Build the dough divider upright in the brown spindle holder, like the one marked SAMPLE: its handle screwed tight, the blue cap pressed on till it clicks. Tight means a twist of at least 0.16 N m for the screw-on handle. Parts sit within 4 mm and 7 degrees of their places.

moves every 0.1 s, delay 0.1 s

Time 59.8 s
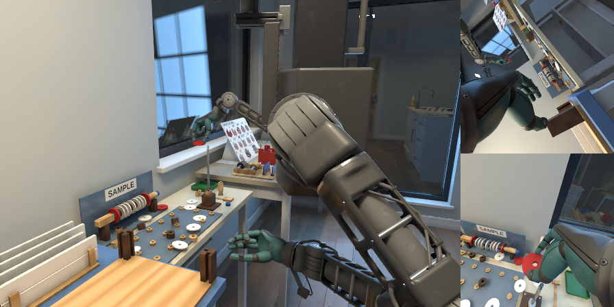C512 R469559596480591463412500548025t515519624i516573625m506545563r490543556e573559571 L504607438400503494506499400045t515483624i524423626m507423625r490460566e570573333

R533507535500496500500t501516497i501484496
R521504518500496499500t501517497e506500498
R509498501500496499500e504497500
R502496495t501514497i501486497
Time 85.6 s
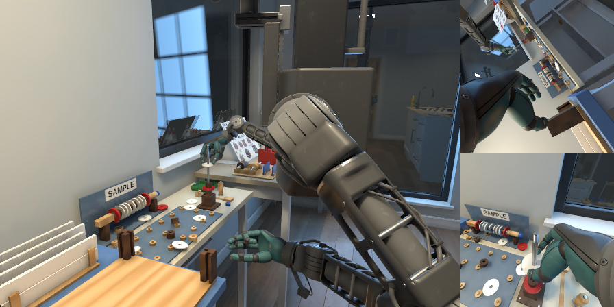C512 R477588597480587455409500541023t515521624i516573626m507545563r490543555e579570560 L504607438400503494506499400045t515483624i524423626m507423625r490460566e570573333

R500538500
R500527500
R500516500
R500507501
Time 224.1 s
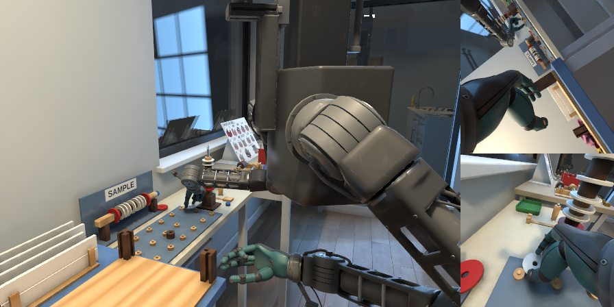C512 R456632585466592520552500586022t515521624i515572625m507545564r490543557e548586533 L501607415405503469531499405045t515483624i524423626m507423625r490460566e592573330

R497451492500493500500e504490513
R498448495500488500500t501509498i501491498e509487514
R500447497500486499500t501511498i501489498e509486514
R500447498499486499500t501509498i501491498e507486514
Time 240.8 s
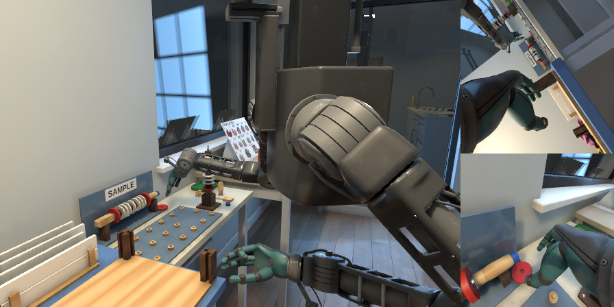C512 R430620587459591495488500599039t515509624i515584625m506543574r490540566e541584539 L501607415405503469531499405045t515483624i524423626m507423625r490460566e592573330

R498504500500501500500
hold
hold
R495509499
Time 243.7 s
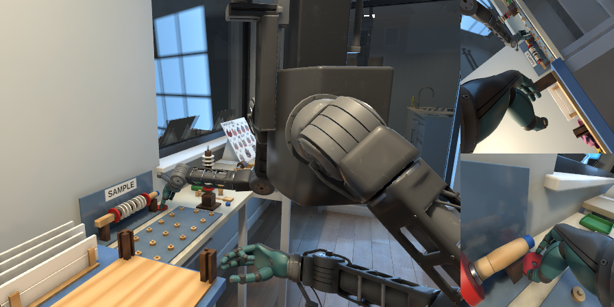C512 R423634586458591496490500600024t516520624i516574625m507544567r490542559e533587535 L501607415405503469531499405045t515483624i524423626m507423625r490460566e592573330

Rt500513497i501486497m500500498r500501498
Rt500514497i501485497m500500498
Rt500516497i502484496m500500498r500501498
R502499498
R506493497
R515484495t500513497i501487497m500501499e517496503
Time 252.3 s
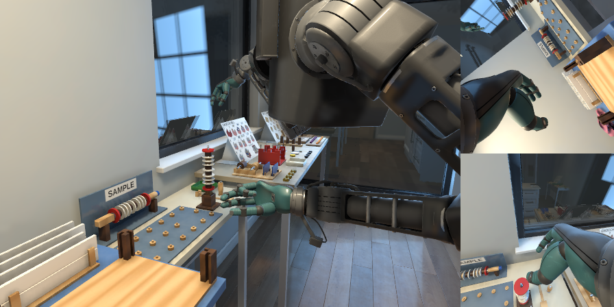C512 R487519603461587471442501581031t515515624i515578625m507543574r490540566e561534542 L501566415405503469531499405045t515483624i524423626m507423625r490460566e592533330

R500479500e500479500 L500479500e500479500
R500479500e500479500 L500479500e500479500
R500479500e500479500 L500479500e500479500
R500479500e500479500 L500479500e500479500
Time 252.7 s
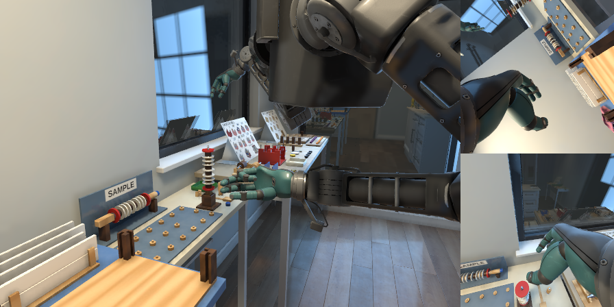C512 R487510603461587471442501581031t515515624i515578625m507543574r490540566e562524542 L501557415405503469531499405045t515483624i524423626m507423625r490460566e592523330

R500480500e500480500 L500480500e500479500
R500479500e500479500 L500479500e500479500
R500479500e500479500 L500479500e500479500
R500480500e501479500 L500479500e500479500
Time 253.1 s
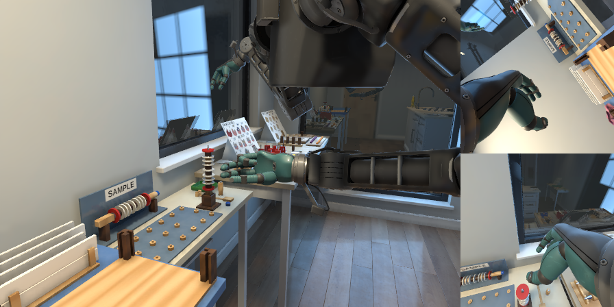C512 R487501603461587471442501581031t515515624i515578625m507543574r490540566e561515542 L501548415405503469531499405045t515483624i524423626m507423625r490460566e592514330

R500480500e500480500 L500480500e500480500
R500480500e500480500 L500480500e500480500
R500480500e500480500 L500480500e499480500
R500482500e501481498 L500482500e499480500
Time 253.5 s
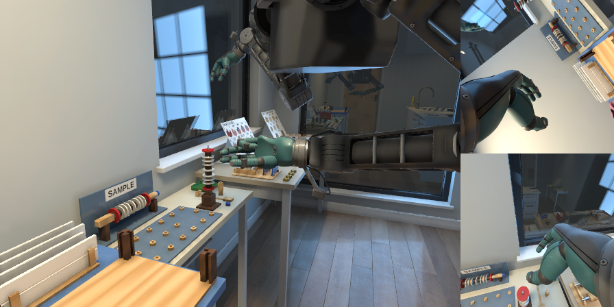C512 R487492603461587471442501581031t515515624i515578625m507543574r490540566e562506542 L501539415405503469531499405045t515483624i524423626m507423625r490460566e592505330

R500486500e501482497 L500487500e498482501
R500491500e501488497 L500491500e499487501
R500495500e500494499 L500495500e500494500
hold
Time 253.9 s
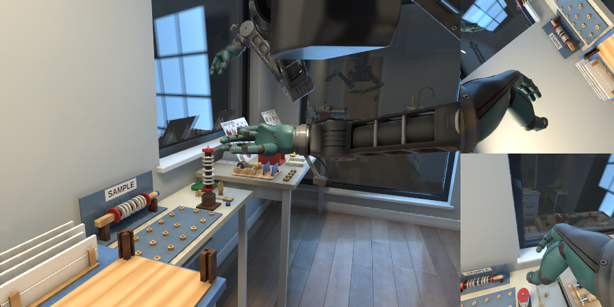C512 R487486603461587471442501581031t515515624i515578625m507543574r490540566e562499541 L501533415405503469531499405045t515483624i524423626m507423625r490460566e592498331

hold
hold
L500499500
hold
B499498500
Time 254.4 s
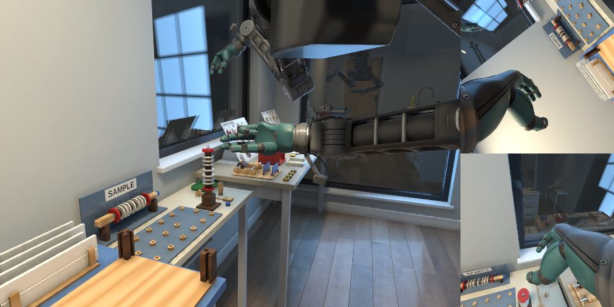C512 R487486603461587471442501581031t515515624i515578625m507543574r490540566e562499541 L501532415405503469531499405045t515483624i524423626m507423625r490460566e592498331

B495491500
B489481500
B483470500
B478461501
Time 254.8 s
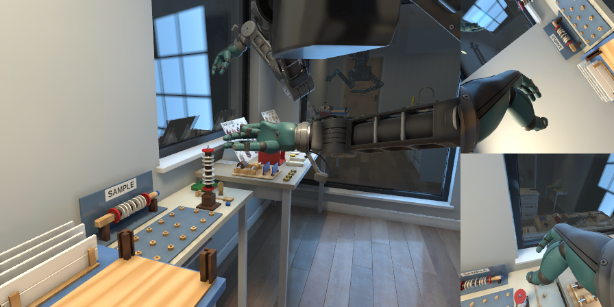C512 R489486609461587471442501581031t515515624i515578625m507543574r490540566e564499545 L504532420405503469531499405045t515483624i524423626m507423625r490460566e594498334

B473454501
B470448501
B468444501
B467443501
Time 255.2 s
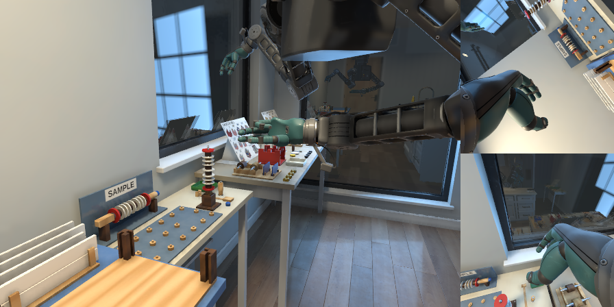C512 R498486630461587471442501581031t515515624i515578625m507543574r490540566e572499565 L513532442405503469531499405045t515483624i524423626m507423625r490460566e603498355

B468444501
B470447501
B472452501
B476459501
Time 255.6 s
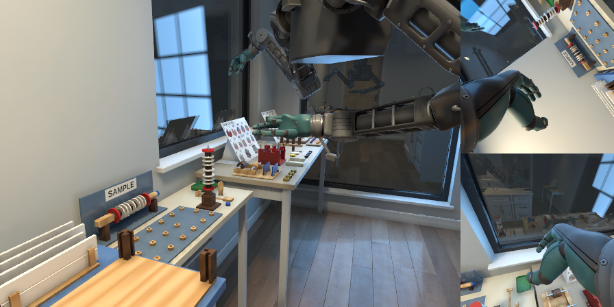C512 R509485656461587471441501581031t515515624i515578625m507543574r490540566e583499591 L525532467405503468532499405045t515483624i524423626m507423625r490460566e614498381

B481467501
B486477501
B492487500
hold
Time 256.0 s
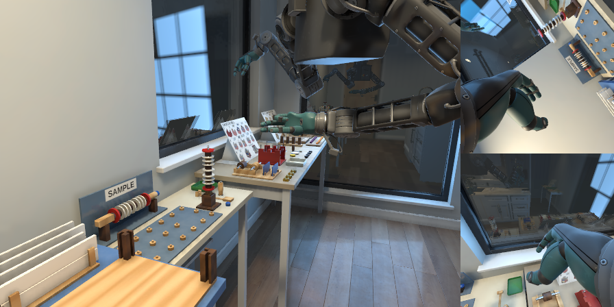C512 R515485669461587471441501581031t515515624i515578625m507543574r490540566e590499607 L531532481405503468532499405045t515483624i524423626m507423625r490460566e622498396

hold
hold
hold
hold
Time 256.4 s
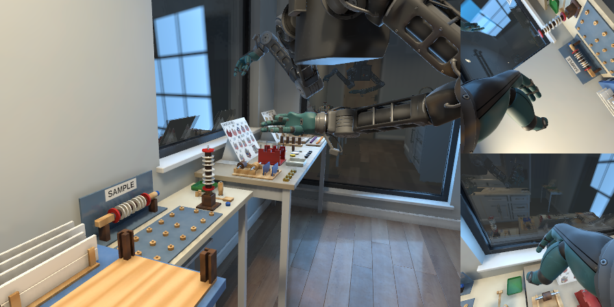C512 R515486669461587471441501581031t515515624i515578625m507543574r490540566e590499608 L531532481405503468532499405045t515483624i524423626m507423625r490460566e622498397

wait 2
Rt500497501i500504501m499500503
Rt500490501i502512501m499502519
Rt500481501i505517501m498522541
Rt500478498i506521498m500547545
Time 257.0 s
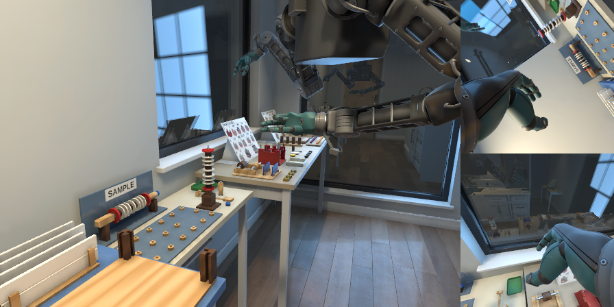C512 R515486669461587471441501581041t515509625i516587626m506543587r490540566e591499608 L531532481405503468532499405045t515483624i524423626m507423625r490460566e622498397

Rt500483497i506515498m501559529
Ri504509498m502535510
Rm501520500
Rm500508499
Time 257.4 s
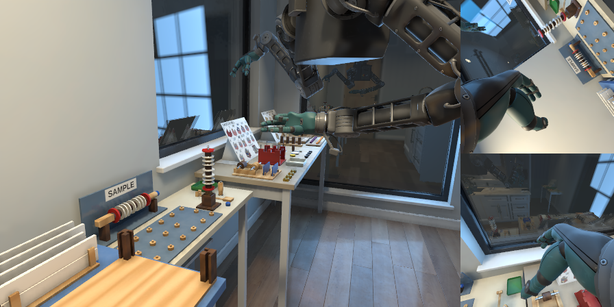C512 R515486669461587471441501581096t515489623i523606624m506599626r490540566e591499608 L531532481405503468532499405045t515483624i524423626m507423625r490460566e622498398

hold
Rm500502500
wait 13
R498511497501499499500t500508502i500496501m500495500
R495523493502497498500t500518502i500488501m500488500
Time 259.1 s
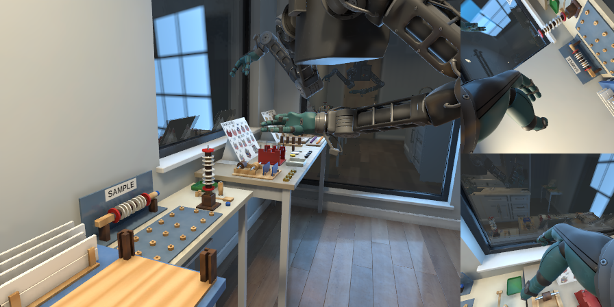C512 R515485669461587471441501581096t515488623i524606624m506606625r490540566e591499608 L531532481405503468532499405045t515483624i524423626m507423625r490460566e622498398

R493536489503496498500i500487501m500488500
R491544488504495497500t500512500i500489500m500488500
R490549487505495497500t500510500i500489500m500488500
R490549486505494497500t500513500i500489500m500488500
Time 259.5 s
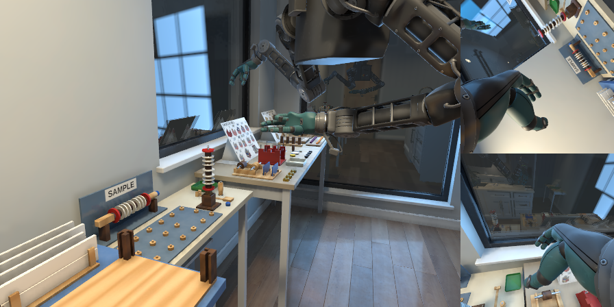C512 R512500666466590472437500578072t515506625i524592626m506593625r490540566e592504601 L531532481405503468532499405045t515483624i524423626m507423625r490460566e622498398

R490550486505494497500t500511500i500489500m500488500
R490550486505494497500t500503500i500490500m500490500
R490549486504495496500t500502500i500495500m500495500
R491549486504495496500i500499500m500499500
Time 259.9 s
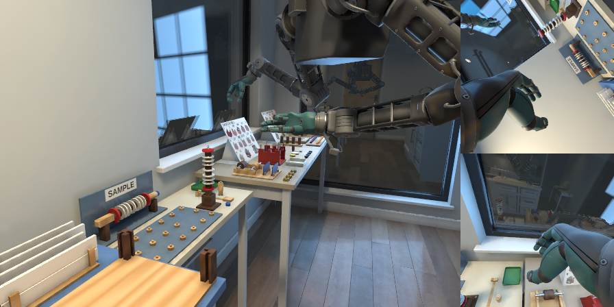C512 R508521660473593476430498572046t515517625i524578626m506578625r490540566e593509591 L531532481405503468532499405045t515483624i524423626m507423625r490460566e622498398

R491549487505495497500t501508499i500497499m500497499r500501498
R490550486505494497500t500502499m500498499r500500499
R490550486505494497500t501509498i500494499m500494499r500500498
R490549486505495497500t500497500i500501500m500500501r500500501
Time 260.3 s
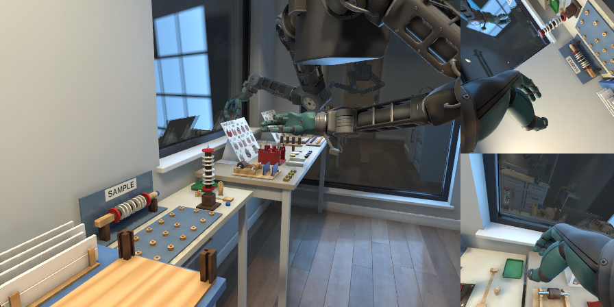C512 R504543654480596481424497565037t515522624i524574625m506574625r490540565e593512585 L531532481405503468532499405045t515483624i524423626m507423625r490460566e622498398

R490549486505495496500i500502501e505497501
R490549486504494496500e510490513
R492549487505494497500e503495509
R491550486505495497500e493504499
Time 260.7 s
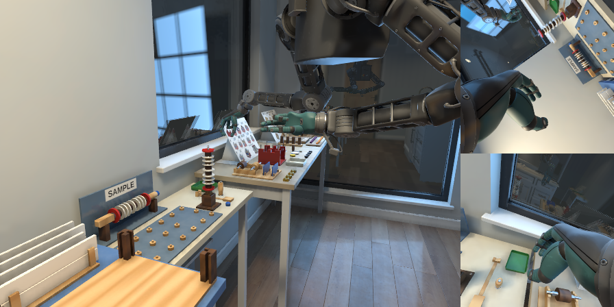C512 R499565648487598486419498558040t515520624i524575626m506574626r490540566e594512585 L531532481405503468532499405045t515483624i524423626m507423625r490460566e622498398

R490550485505495497500e486508495
R490549486505495497500e483509495
R490549487504495497500e481510496
R490549486504494497500
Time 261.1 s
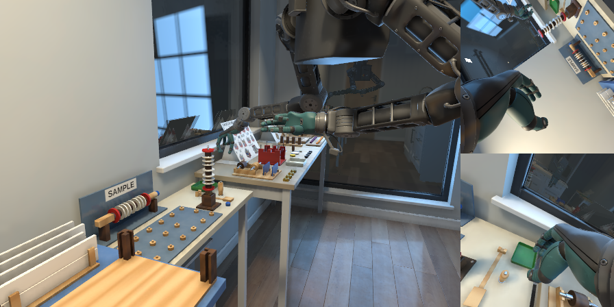C512 R495586642493599492414498552040t515519624i524575626m506574626r490540566e589514584 L531532481405503468532499405045t515483624i524423626m507423625r490460566e622498398

R490548487505494497500
R491546487505495497500
R493537489504496497500
R496526493503497498500
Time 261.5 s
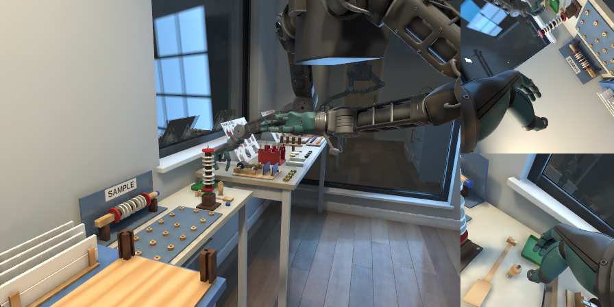C512 R491607637498600498410499544040t515519624i524575626m506574626r490540566e579518583 L531532481405503468532499405045t515483624i524423626m507423625r490460566e622498398

R498513497
R499504499
hold
hold
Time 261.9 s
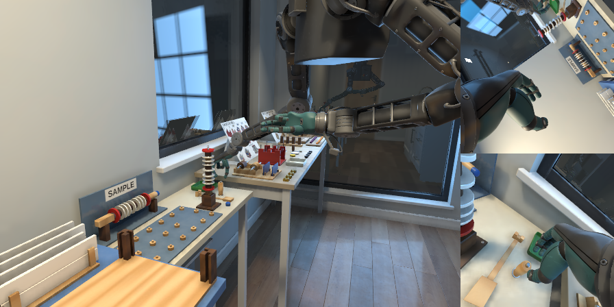C512 R490614635500600500409500542040t515519624i524575626m506574626r490540566e575519583 L531532481405503468532499405045t515483624i524423626m507423625r490460566e622498398

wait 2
R501511498
R501522496
R499528496
R499528499
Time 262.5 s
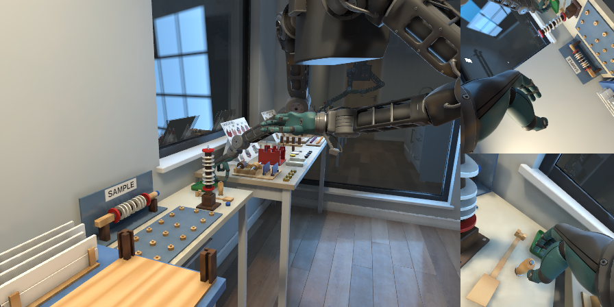C512 R490619634500600500409500542040t515519624i524575626m506574626r490540566e573519584 L531532481405503468532499405045t515483624i524423626m507423625r490460566e622498398

R500523501
R501515501
R501508501
R500503500
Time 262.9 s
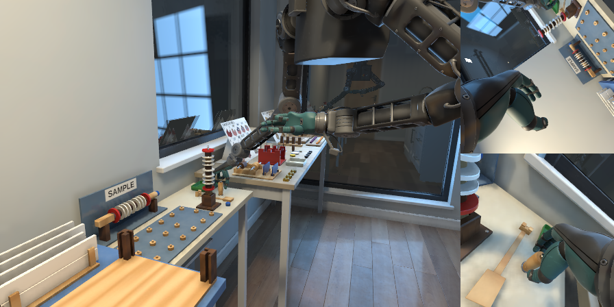C512 R490629634500600500409500542040t515519624i524575626m506574626r490540566e566519588 L531532481405503468532499405045t515483624i524423626m507423625r490460566e622498397

hold
R500500500500500499500
hold
hold
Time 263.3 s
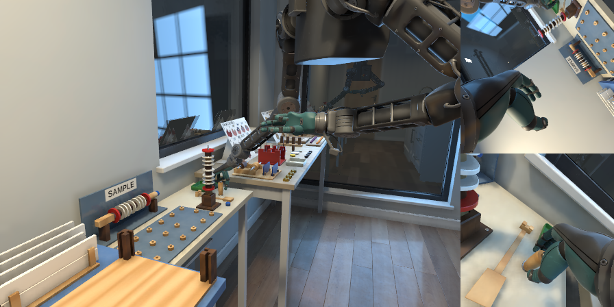C512 R490630634500600500409500542040t515519624i524575626m506574626r490540566e565519589 L531532481405503468532499405045t515483624i524423626m507423625r490460566e622498398

Rt500505501i500494500m500494500
hold
Rt500505500i500494500m500494500
Rt500506500i500494500m500494500
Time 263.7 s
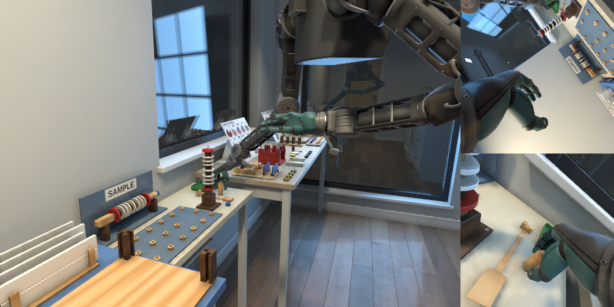C512 R490630634500600500409500542033t515522625i524570626m506570626r490540566e565519588 L531532481405503468532499405045t515483624i524423626m507423625r490460566e622498398

Rt500506500i500494500m500494500
Ri500494500m500494500
Rt500502499i500498499m500499499
Rt500509497i499496498m500496498r500500499
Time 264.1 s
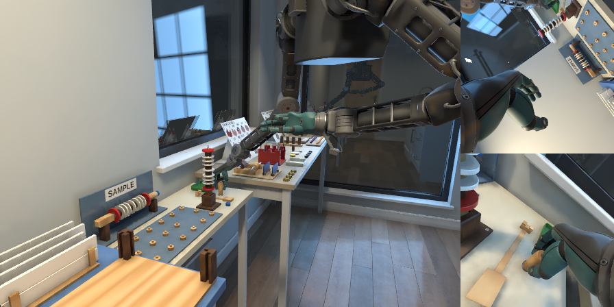C512 R490630634500600500409500542023t515526625i524565626m506564626r490540566e565519588 L531532481405503468532499405045t515483624i524423626m507423625r490460566e622498398

Rt501517495i499493498m500493497r500500497
Rt502522493i498490497m500491496
Rm500490496r500500497
Rt502520494i498489497r500500497
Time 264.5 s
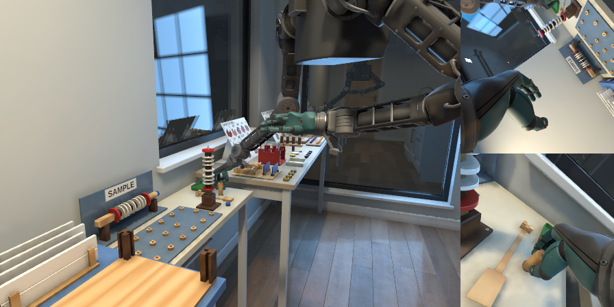C512 R490630634501600500409500542020t515529624i524564626m506564625r490540564e565519588 L531532481405503468532499405045t515483624i524423626m507423625r490460566e622498398

hold
Rr500500497
hold
Rr500501497
